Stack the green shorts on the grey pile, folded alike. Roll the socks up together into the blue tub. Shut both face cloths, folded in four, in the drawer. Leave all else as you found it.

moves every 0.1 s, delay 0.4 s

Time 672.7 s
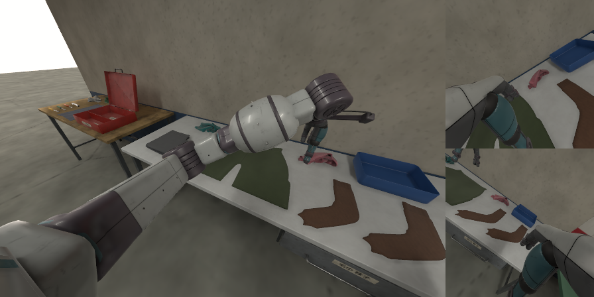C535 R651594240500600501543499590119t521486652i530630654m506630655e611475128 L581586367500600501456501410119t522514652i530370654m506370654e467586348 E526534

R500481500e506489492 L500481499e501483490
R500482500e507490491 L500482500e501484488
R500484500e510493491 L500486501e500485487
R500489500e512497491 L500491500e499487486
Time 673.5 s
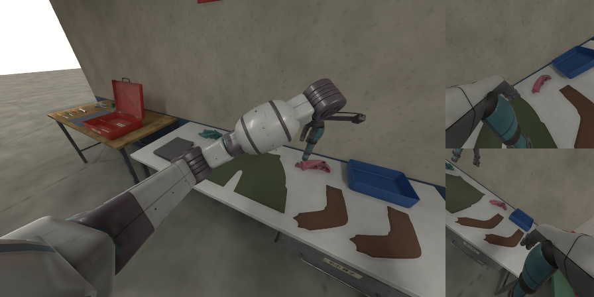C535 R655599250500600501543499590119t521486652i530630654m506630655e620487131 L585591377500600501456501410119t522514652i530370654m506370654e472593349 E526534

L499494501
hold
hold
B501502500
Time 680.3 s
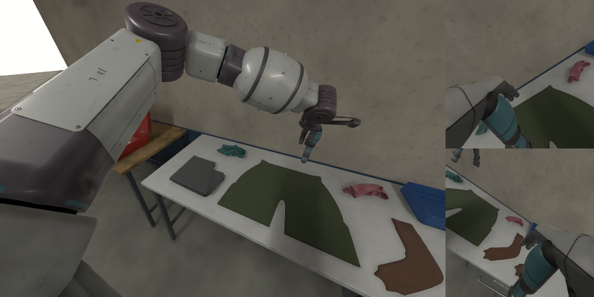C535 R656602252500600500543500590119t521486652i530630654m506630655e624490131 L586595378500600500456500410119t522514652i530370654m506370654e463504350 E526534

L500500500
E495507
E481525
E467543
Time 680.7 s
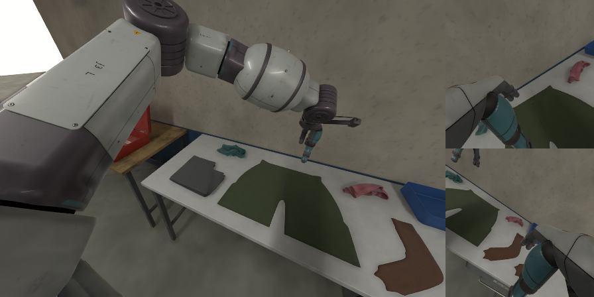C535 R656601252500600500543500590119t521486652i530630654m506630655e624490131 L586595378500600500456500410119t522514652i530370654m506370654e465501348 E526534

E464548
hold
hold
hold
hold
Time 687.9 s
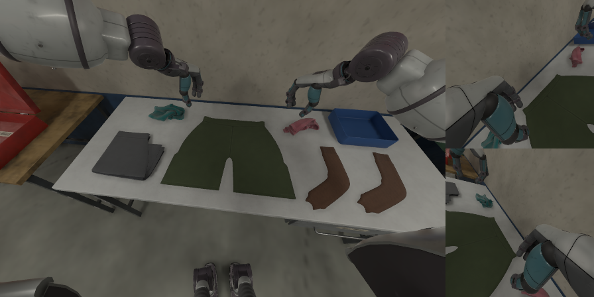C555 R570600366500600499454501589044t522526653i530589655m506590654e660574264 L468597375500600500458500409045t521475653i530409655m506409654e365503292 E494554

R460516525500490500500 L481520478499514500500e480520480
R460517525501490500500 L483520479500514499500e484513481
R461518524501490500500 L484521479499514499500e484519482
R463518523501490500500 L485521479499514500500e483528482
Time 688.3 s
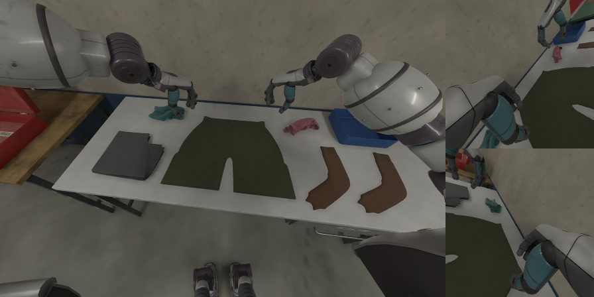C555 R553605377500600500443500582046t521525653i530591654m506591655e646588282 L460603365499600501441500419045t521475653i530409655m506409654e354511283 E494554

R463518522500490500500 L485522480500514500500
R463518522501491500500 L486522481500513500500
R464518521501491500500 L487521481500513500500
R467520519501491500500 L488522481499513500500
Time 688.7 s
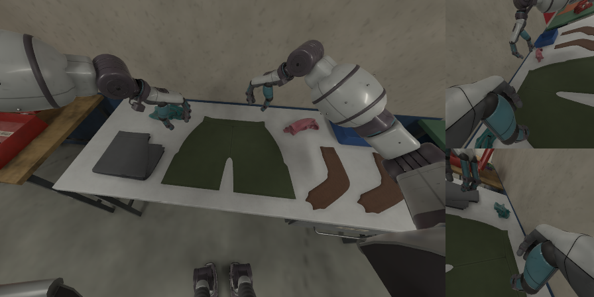C555 R537613388500600500431500572046t521525653i530591654m506591654e632596295 L453612356500600500425500434045t521475653i530409655m506409654e346519275 E494554

R468519519501491500500 L489521483499513500500
R469519518500491500500 L490521484500513500500
R470519517500491500500 L491521485500513500500
R471517516501492501500 L491521486500512500500e498510496
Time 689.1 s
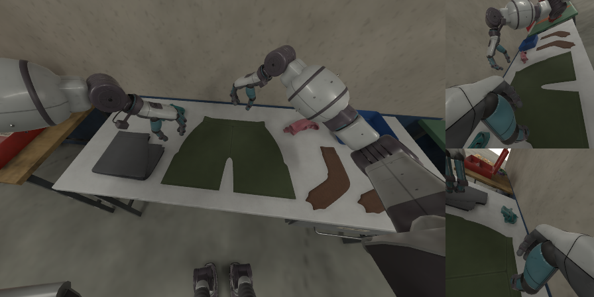C555 R523619397500600500422500563046t521525653i530591654m506591654e617600306 L448620349500600501415500448045t521475653i530409655m506409654e341529268 E494554

R473517514501492501500 L492519487500511500500
R475517514501493500500 L493518487500510500500
R477519513501493500500 L494520487499508500500
R478519512500494500500 L494520489499507500500
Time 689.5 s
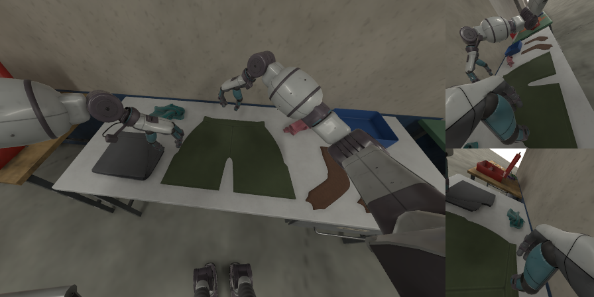C555 R508629406501600499413501550046t521525653i530591654m506591654e603602314 L442630340500600500405500468045t521475653i530409655m506409654e338536264 E494554

R479520511500494500500 L495519491500506500500
R481522509501495500500 L496519491500506501500
R483521508501495500500 L496520492500506501500e501505503
R485520508501495500500 L497519492500505500500e501505503
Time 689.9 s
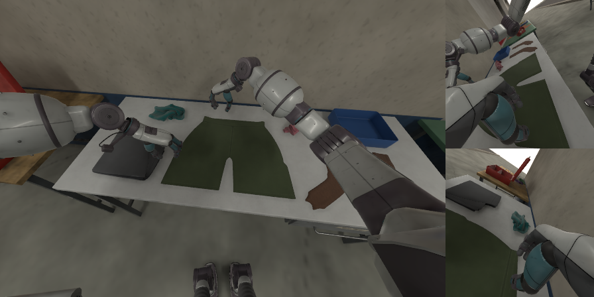C555 R496637412500600500408500540046t521525653i530591654m506591654e590603319 L439639335500600500402500482045t521475653i530409655m506409654e337540263 E494554

R486520508501495500500 L497518493500505500500
R487521506500496500500 L497518494500505500500
R487518506500496500500 L497517495500504500500
R488518506500496500500 L498517494500504500500
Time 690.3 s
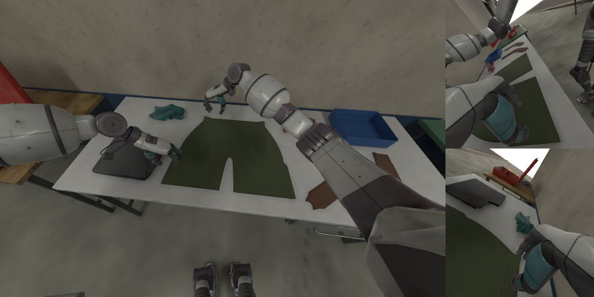C555 R488646417500600500405500532046t521525653i530591654m506591654e580604322 L437648331500600500400500492045t521475653i530409655m506409654e337544263 E494554

R489518505501497500500 L498516494500504500500
R489518505501497500500 L498515495500504500500
R490517505500496500500e482495504 L499514496500504500500e503504505
R492510503 L500509497
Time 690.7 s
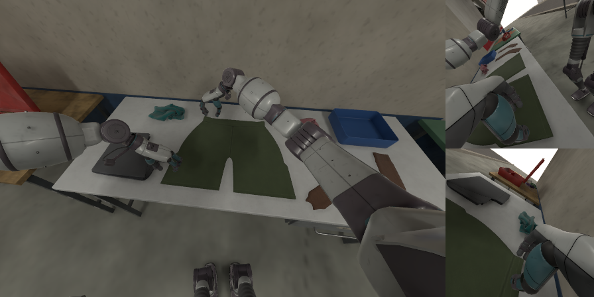C555 R482654419500600500403500525046t521525653i530591654m506591654e571604324 L436655328500600500400500499045t521475653i530409655m506409654e338547263 E494554

R498503502 L500503499
hold
hold
hold
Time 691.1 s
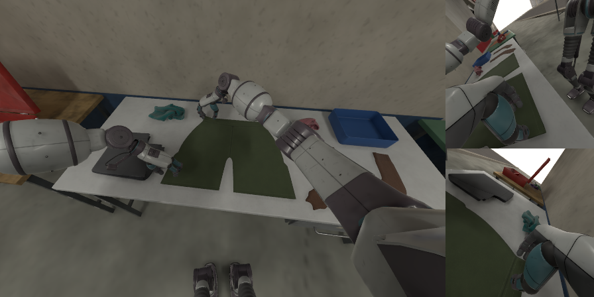C555 R477662422500600500402500520046t521525653i530591654m506591654e562604326 L435662326500600500400500505045t521475653i530409655m506409654e339550265 E494554

hold
R499502500 L499502500
R498504500 L500504500
R497506500 L500506500
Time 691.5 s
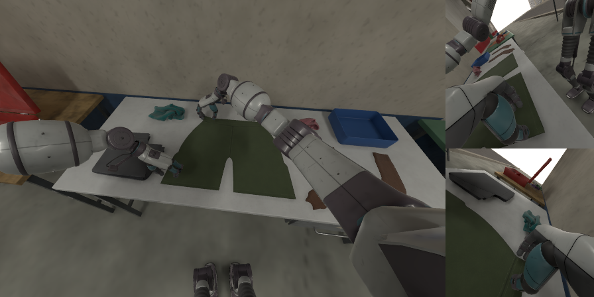C555 R477663422500600500402500519046t521525653i530591654m506591654e561603326 L435663325500600500400500505045t521475653i530409655m506409654e339550265 E494554

R498505500 L500505500
R500504501 L500504500
R501504501 L500503500
R500504500 L500503500
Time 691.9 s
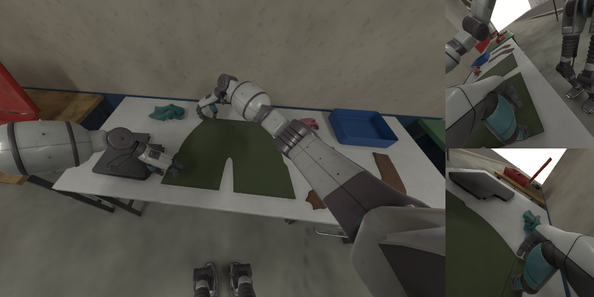C555 R476664422500600500402500519046t521525653i530591654m506591654e561604326 L435664325500600500400500505045t521475653i530409655m506409654e339551265 E494554

R500503500 L500502501
R500503500 L500502501
R500503500 L500503500
R500504500 L500503500
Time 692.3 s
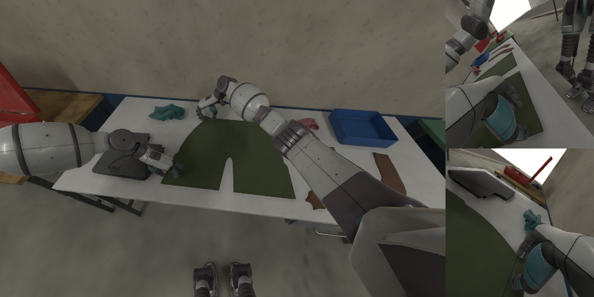C555 R476666422500600500402500519046t521525653i530591654m506591654e560604326 L435666325500600500400500505045t521475653i530409655m506409654e339552266 E494554

R500503500 L500503500
R500503500 L500503500
R500504500 L500503500
R500504500 L500503500
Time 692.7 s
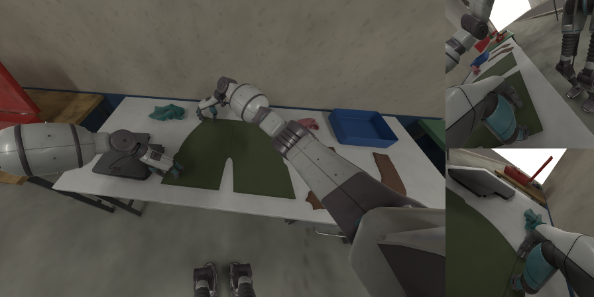C555 R476667422500600500402500519046t521525653i530591654m506591654e559604326 L435667325500600500400500505045t521475653i530409655m506409654e339552266 E494554

R500504499 L500503499
R500504499 L500503499
L500503500
L500503501
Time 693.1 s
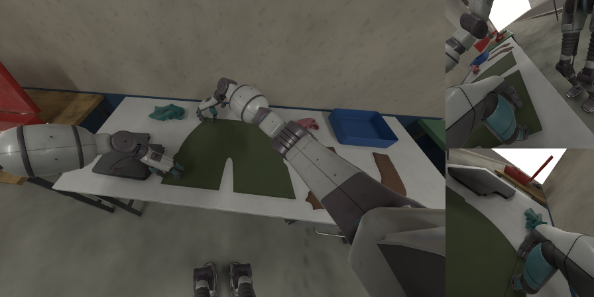C555 R476668422500600500402500519046t521525653i530591654m506591654e559605326 L435668326500600500400500505045t521475653i530409655m506409654e340553266 E494554

R500504500 L500503501
Rt500500501 L500502501
hold
hold
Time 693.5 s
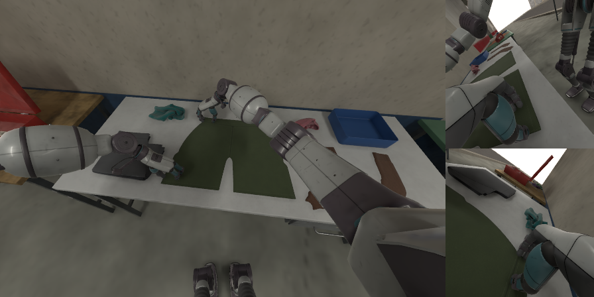C555 R476669423500600500402500519046t521525653i530591654m506591654e558605326 L435669326500600500400500505045t521475653i530409655m506409654e340554267 E494554

Ri500500501
hold
hold
Ri501500500 L500502501
R500504500t500499500 L500503501
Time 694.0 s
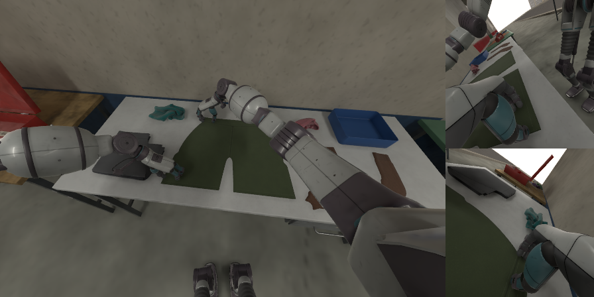C555 R476669423500600500402500519046t521525654i530591655m506591654e558605326 L435670326500600500400500505045t521475653i530409655m506409654e340554267 E494554

L500503501
R500503500m499501501
L499503501
R500504500
Rt501499499i500501499
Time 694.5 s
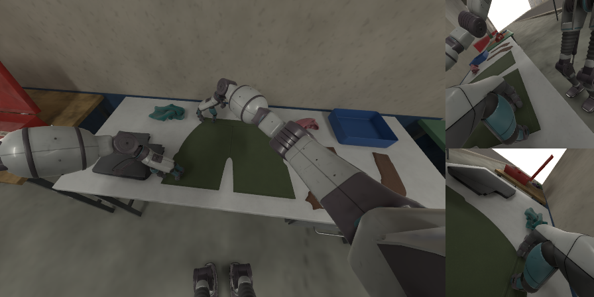C555 R476669423500600500402500519046t521525654i530591655m506591654e558605326 L435671326500600500400500505045t521475653i530409655m506409654e340555267 E494554

Rm500501500
Lt500501500m499499501
Ri499501500
Rt500501500m501500500
Rt501505500i500498500m500498500 Li501500500
Rt501513498i500492499m500495499 Lt500497500i500502500m500502500
Rt502525495i500485497m500491498 Lt500495500i500505500m500505500
R500504500t503535490i500478495m501488497 Lt500495500
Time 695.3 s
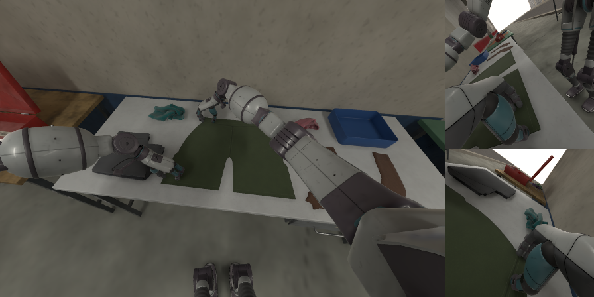C555 R476669423500600500402500519047t521524652i530591654m505591654e558605326 L435670326501600500400501506045t521475653i530409654m506409654e340555267 E494554

Rt503529491i500481495m501489497 Lt500495500i500505500m500505500
Rt502519493i500486496m500490498 Lt500495500i500505500m500505500
R500502500t501513496i499486496m500492499 Lt500495500i500505500
R500503500t501513495i499484495m500493499 Lt500495500i500505500m500505500
R500504500t501515494i499482494m500492498 Lt500495500i500505500m500505500
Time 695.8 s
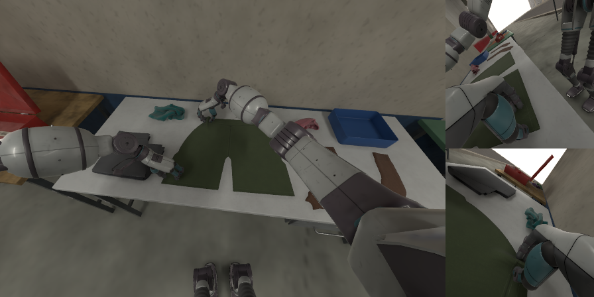C555 R476670423500600500402500519012t523547648i530577651m506582652e558605326 L435670326501600500400501505038t521472653i530413654m506413654e340555267 E494554

Rt502516494i500481494m500491498 L499504500t500495500i500505500m500505500
Rt502517493i500480493 Lt500494500i500505500m500505500
Rt502518493i500480493m501491498 Lt500494500i500505500m500505500
Rt502519492i499479492m501491497 Lt500494499i501506500m500505500
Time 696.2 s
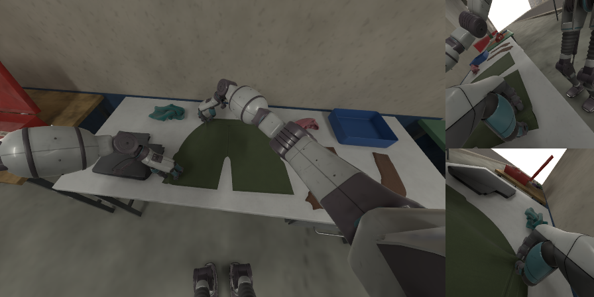C555 R476670423500600500402500519000t523555647i530575653m506574652e558605326 L435670326500600500400500505028t521467654i529418655m506418654e340555267 E494554

Rt502520492i499478492 Lt500493499i501506500m500505500
R500505500500500499500t502521491m500491496 L499503500i500506500m500505500
Ri498477491 Lt500496500m500505500
R500504500m500491496 Lt500496500i500501499m500506500
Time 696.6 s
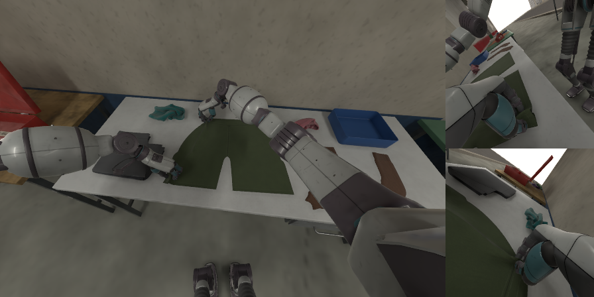C555 R476669423499600500402499519000t524555648i531575654m506571652e558605326 L435670326500600500400500505018t521462654i529423655m506424655e340555267 E494554

Rt502522490 L498504500t500495500m500506500
R501504501t502522490i500476490m501491496 Lt500494499m500503499
Lt500493499m500501499
Lt501488496i500507498m501505498
